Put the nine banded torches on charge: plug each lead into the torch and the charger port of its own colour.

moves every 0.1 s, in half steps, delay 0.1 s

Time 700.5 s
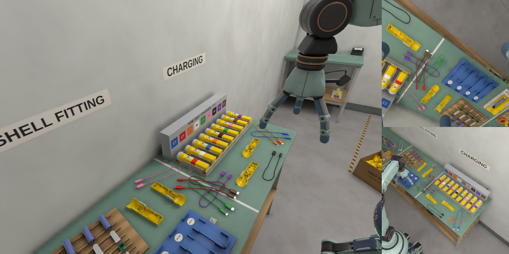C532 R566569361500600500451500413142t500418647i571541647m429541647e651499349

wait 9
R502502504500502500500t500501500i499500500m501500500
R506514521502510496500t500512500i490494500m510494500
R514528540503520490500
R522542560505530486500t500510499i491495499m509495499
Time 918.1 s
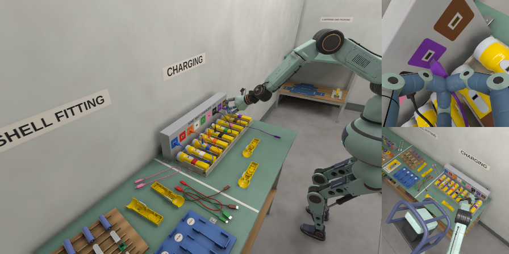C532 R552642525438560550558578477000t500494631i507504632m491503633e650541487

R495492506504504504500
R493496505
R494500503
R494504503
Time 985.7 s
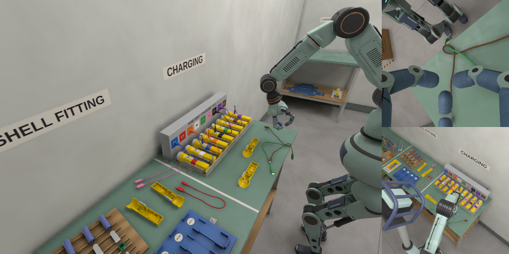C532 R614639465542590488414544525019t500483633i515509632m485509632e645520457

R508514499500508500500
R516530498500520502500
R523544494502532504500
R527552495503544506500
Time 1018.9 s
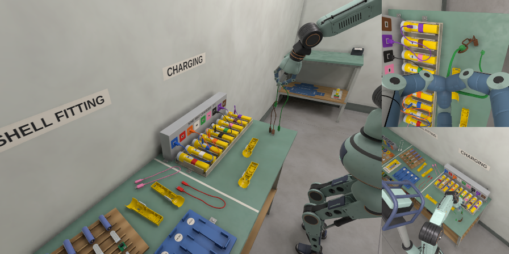C532 R606590484483593533544537418000t500495633i507503631m493502631e693496442

hold
hold
hold
hold
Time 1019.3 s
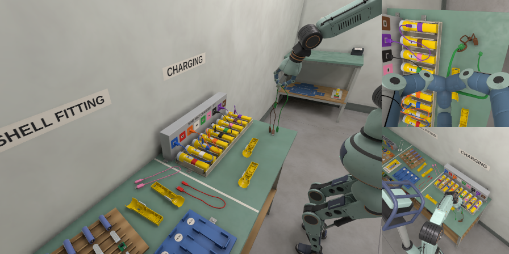C532 R606591484483593533544537418000t500495633i507503631m493502631e693496442

hold
hold
hold
hold
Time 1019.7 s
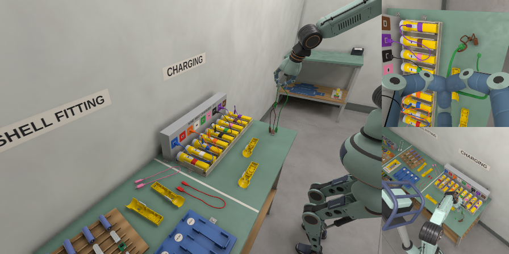C532 R606590484483593533544537418000t500495633i507503631m493502631e693496442

hold
hold
hold
hold
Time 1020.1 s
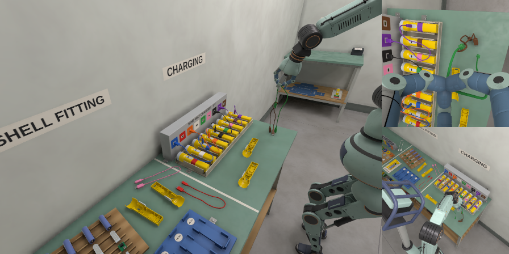C532 R606590484483593533544537418000t500495633i507503631m493502631e693496442

hold
R496498502500510500500
R494498503500522500500
R494500503500534500500
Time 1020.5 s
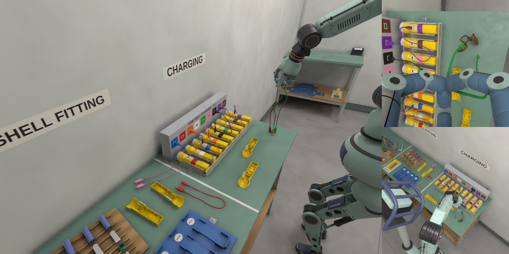C532 R605590484485593534537537415000t500495633i507503631m493502631e691497442

R494500503500542500500
R492498503500546500500
R487498505500548500500
R487498507500550500500
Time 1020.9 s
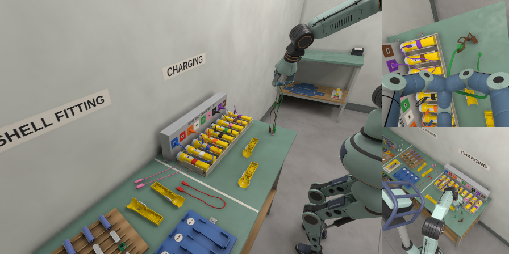C532 R604590485498593537506537407000t500495633i507503631m493502631e683498444

R491498509500550500500
R493498509500550500500
R493498511500552500500
R493500511500552500500
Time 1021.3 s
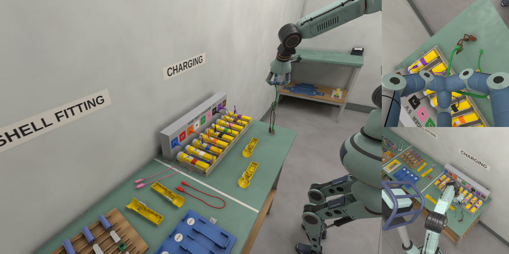C532 R602589487511593536474537411000t500495633i507503631m493502631e676500446

R493500511500550500500
R495498512500548500500
R497498512500550500500
R499498514500552500500
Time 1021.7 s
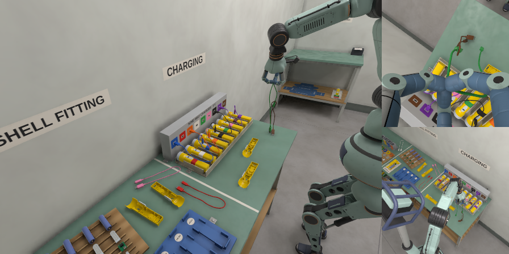C532 R601589489523593529442537427000t500495633i507503631m493502631e668504449

R501498514500550500500
R501498512500546500500
R501498508500542500500
R501498506500534500500
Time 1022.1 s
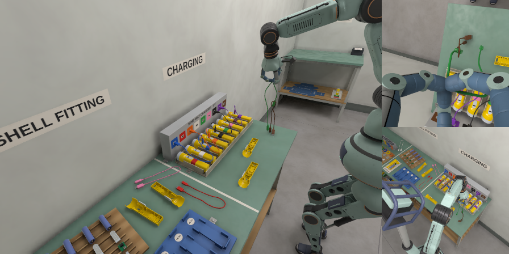C532 R602588492533593517418538457000t500495633i507503631m493502631e660509453

R501500506500526500500
R502500504500520500500
R500500504500514500500
R500500502
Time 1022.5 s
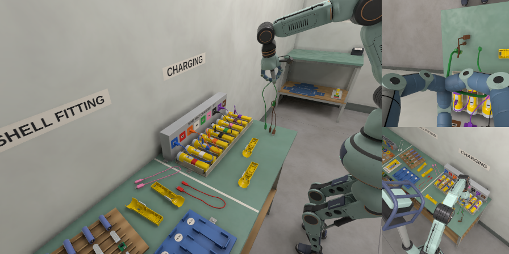C532 R602588493536593512412538471000t500495633i507503631m493502631e659510455

Ri487494490
hold
hold
hold
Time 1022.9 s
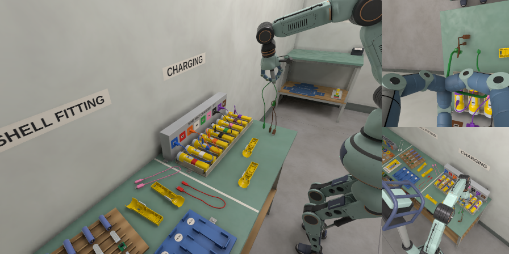C532 R602588493536593512412538471000t500495633i507503631m493502631e658510455

hold
hold
hold
hold
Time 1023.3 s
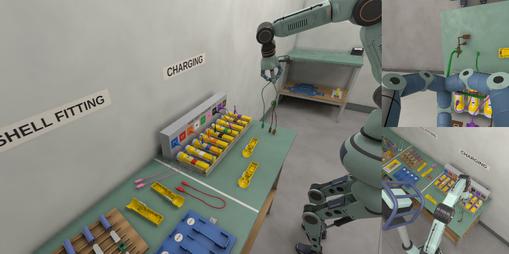C532 R602588493536593512412538471000t500495633i507503631m493502631e658510455

hold
hold
hold
hold
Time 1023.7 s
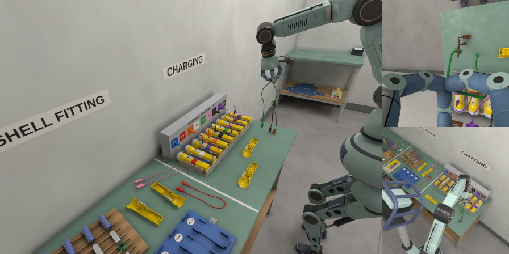C532 R602588493536593512412538471000t500495633i507503631m493502631e658510455

hold
hold
R498494496
R497486490
